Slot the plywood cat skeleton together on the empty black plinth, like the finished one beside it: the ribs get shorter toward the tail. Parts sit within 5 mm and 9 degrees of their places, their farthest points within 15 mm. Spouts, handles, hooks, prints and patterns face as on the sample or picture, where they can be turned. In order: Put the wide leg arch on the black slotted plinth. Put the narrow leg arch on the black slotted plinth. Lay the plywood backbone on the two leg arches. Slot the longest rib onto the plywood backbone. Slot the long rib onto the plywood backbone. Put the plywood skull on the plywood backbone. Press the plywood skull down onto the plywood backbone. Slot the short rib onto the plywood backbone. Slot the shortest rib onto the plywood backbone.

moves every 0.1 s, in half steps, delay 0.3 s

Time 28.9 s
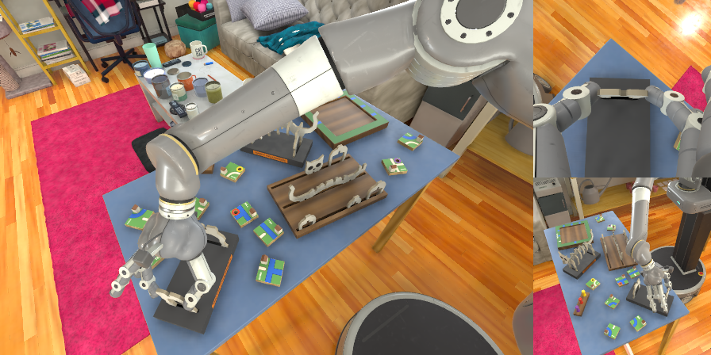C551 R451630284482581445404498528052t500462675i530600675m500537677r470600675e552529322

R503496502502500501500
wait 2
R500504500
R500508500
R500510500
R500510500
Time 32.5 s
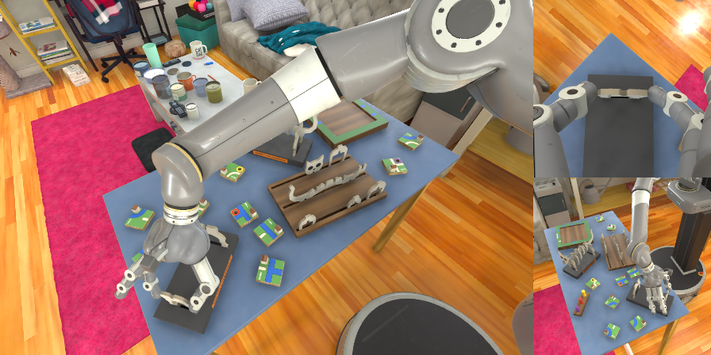C551 R451634284481581445404497528063t500456675i530604672m500542677r470604672e551531323

R512460514500478500500t500512500m500488500
R521470522500468500500t500512500m500488500
R529482528500464500500t500508500i500501499m500493500r500501499
R536490535500464500500t500508498i500499501m500488496r500499501
R543494540500464500500t500503500i500501499m500496500r500501499
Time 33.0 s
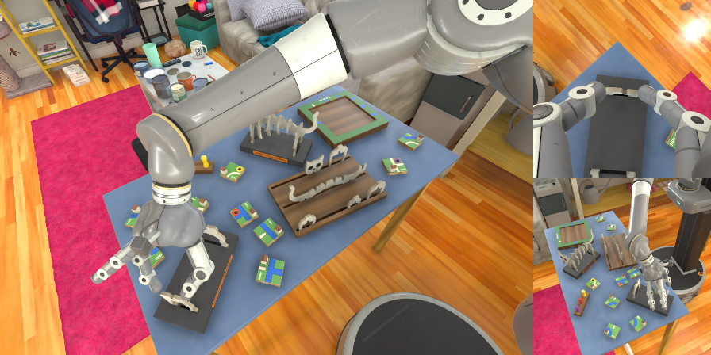C551 R454621287489582443401496513031t500471676i530624658m500526678r470624658e553526322

R548496543500464500500t500507498i500500499m500490497r500500499
R548498546500464500500t500516494i500497502m500478491r500497502
R551500548500462500500t500503499i500501499m500496499r500501499
R555502551500462500500t500510497i500501499m500487495r500501499
R558502550500464497500t500494504m500513506
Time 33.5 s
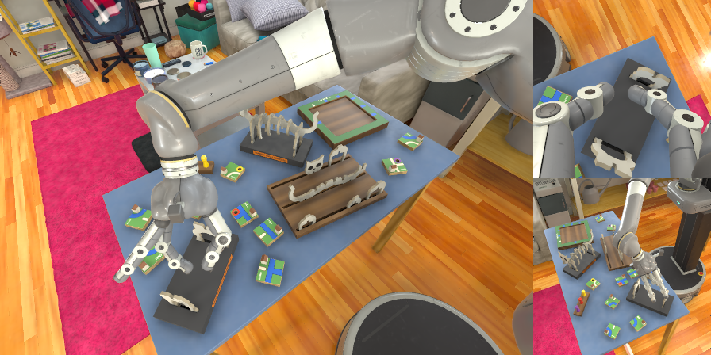C551 R466619298508582443402495479006t500482674i530620661m500511675r470620661e553529323

R559502551500464497500t500494503i500505496r500505496
R561504553500462500500i500505496r500505496
R561504555500462500500
R561504555500462500500i500504496r500504496
R561506555500462500500
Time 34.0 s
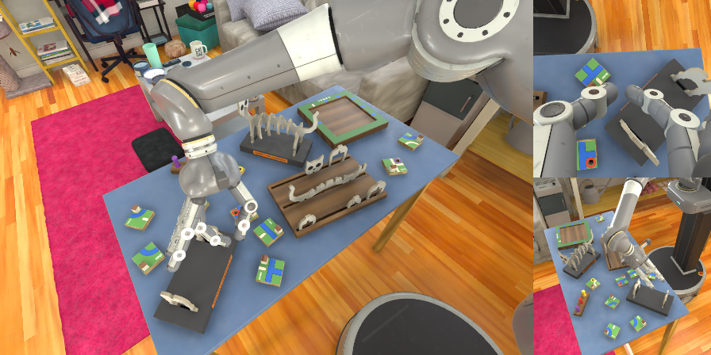C551 R482619312526582449415494447013t500481675i530620661m500517678r470620661e555529325

R564506555501462498500r500502498
R564506555501462498500e514492512
R564506555501464498500
R561508555500464500500
R562508554498462499500
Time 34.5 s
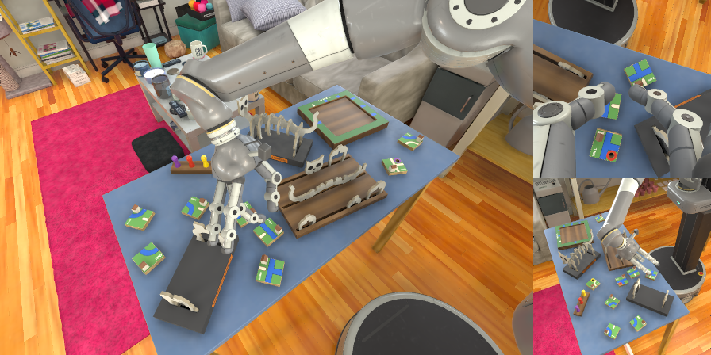C551 R498620326540582459437493423016t500479676i530624657m500518678r470624657e557527327

R561508553500462497500
R559508551501464498500
R559508551500464500500
R556508549500462500500
R554512545500462500500
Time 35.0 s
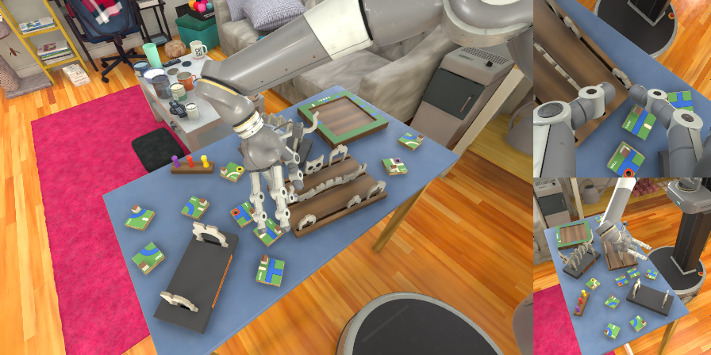C551 R515622341552581475467492406016t500479676i530624657m500518678r470625657e562523331

R551512543500464500500e525480510
R549514542500464500500e524484512
R544516538500464500500e521484508
R541520532500464500500
R533528526500466500500
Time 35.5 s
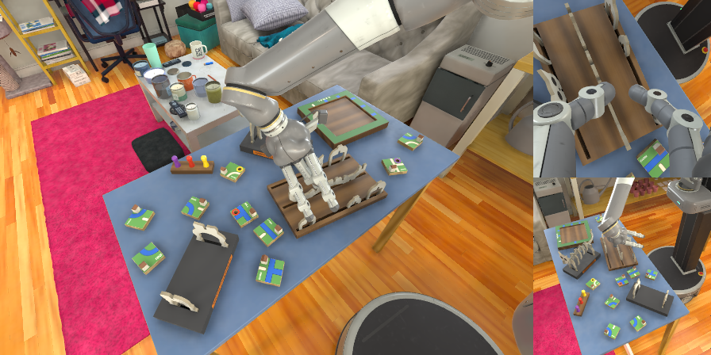C551 R532625356558582496505491401016t500479676i530624657m500518678r470625657e571515334

R525536520500470500500
R516542512500478497500
R507542505501488498500
R500528500
R500512500
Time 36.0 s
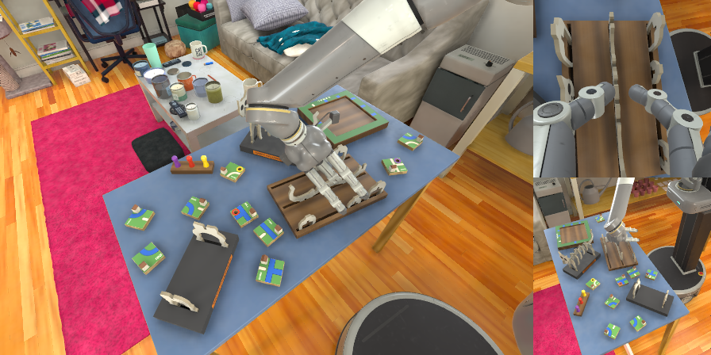C551 R540634363557581512534490407016t500479676i530624657m500518678r470625657e573514335

R500502500499500502500
hold
hold
R501508498
R501520498
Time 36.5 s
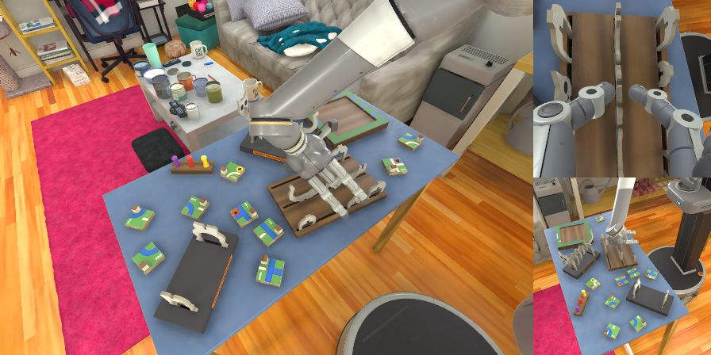C551 R540638363556581513536490407016t500479676i530624657m500518678r470625657e572516336

R498528499500498500500
R498528499
R500518500
R502506501
hold
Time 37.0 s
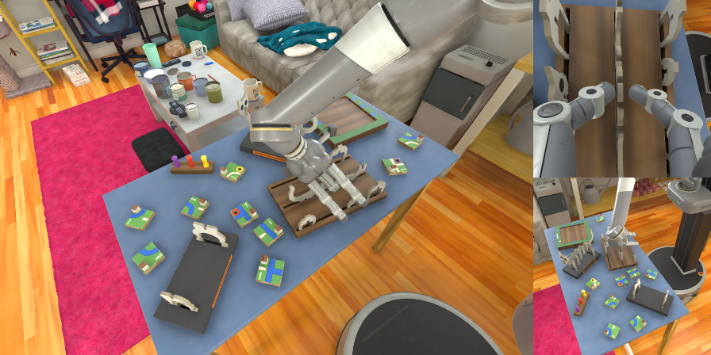C551 R540643363556581514537490407016t500479676i530624657m500518678r470625657e572519336

Rt500501500m500499500
Rt500505500m500495500
hold
Rt500505500m500495500
Rt500505500m500494500
Rt500505500m500495500
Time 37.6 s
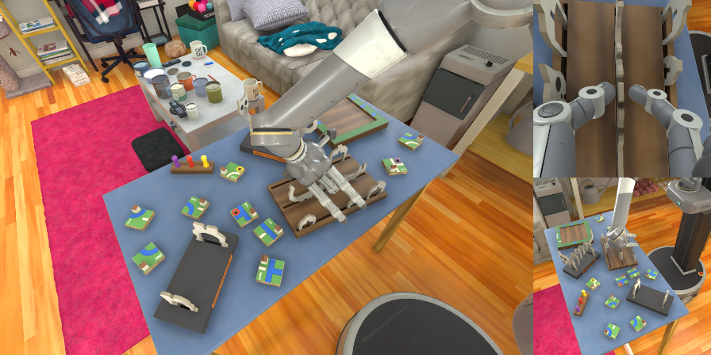C551 R540644363556581514537490407012t500481676i530624657m500516678r470625657e571520337

Rt500505500m500494500
Rt500506497i500499501m500490495r500498501
Rt500515492i500494505m500474486r500493506
Rt500525486i500493506m500461475r500493506
R500500500t500526485i500492506m500461474r500492506
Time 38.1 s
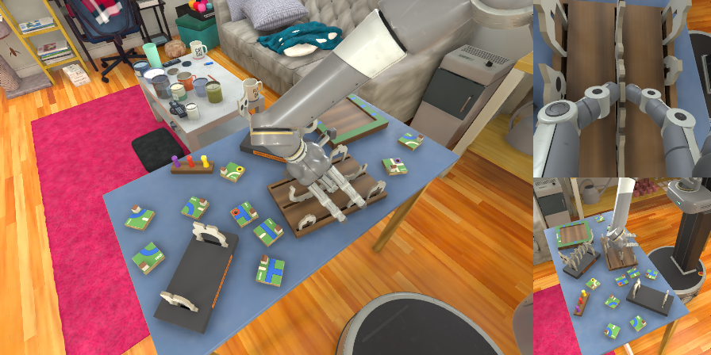C551 R540644363556582514537490407003t500486676i530624657m500512679r470625657e571520337

R500486500500502500500t500526486i500492506m500460475r500492506e506494502
R498464499500504500500i500492506r500492506e511480498
R493454495500512500500i500492505r500492505e508480496
R484458491500524500500i500492505r500492505
R475466487500532500500i500492505r500492505
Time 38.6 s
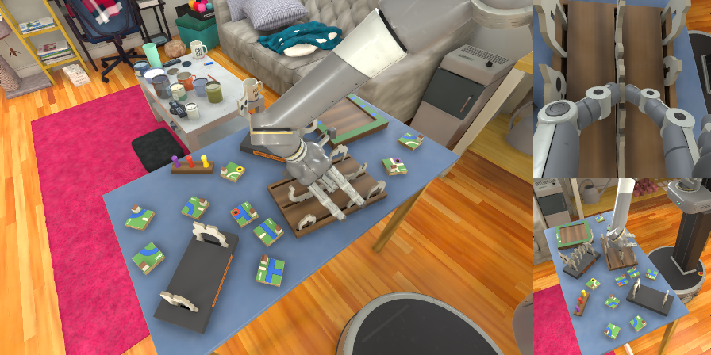C551 R540642363556581513536490407000t500488675i530615665m500510678r470614665e572518337

R469472481500536500500i500492505r500492505
R464478475498538499500i500492505r500492504
R458480473498538499500i500492504r500493503
R455482471500536500500
R453480467500536500500r500496502
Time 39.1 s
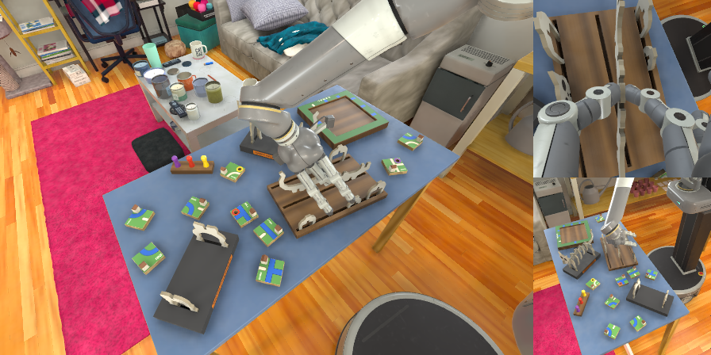C551 R535633360557582500514491401000t500488675i530604672m500510678r470603672e571518336

R451482465500536500500i500497501
R448482466500536500500
R446482462500538500500
R446482462500538500500e487522498
R444482461500536500500
